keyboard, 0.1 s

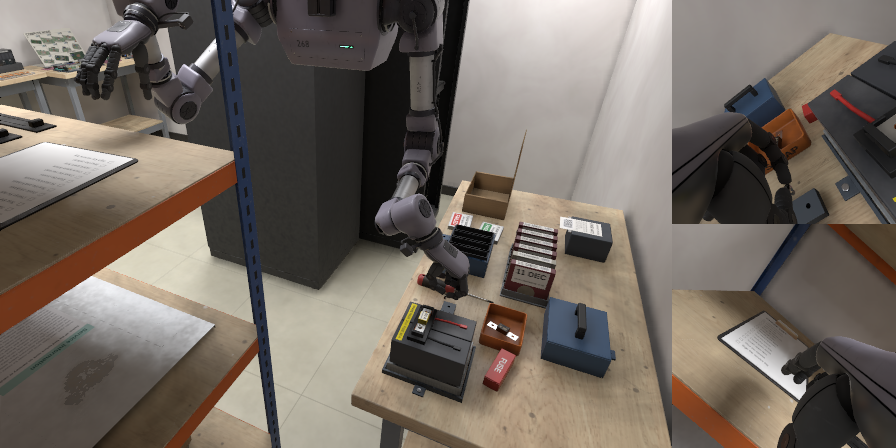R -407 212 833, -11 97 -23, -33 -26 -91, 96, tips 15 -12 123, 26 105 124, 5 106 125, -16 106 122, -40 102 103. L 265 670 773, 0 100 0, -92 0 39, 0, tips 15 -36 108, 21 -54 110, 5 -43 65, -12 -42 57, -27 -39 52. Base. Camera 755, 0 52 85, 100 0 0

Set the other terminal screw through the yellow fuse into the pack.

L> a13 r17 s17 q6 index 0 1 0 middle 0 -1 -1 ring 0 -1 0 little 0 -1 -1
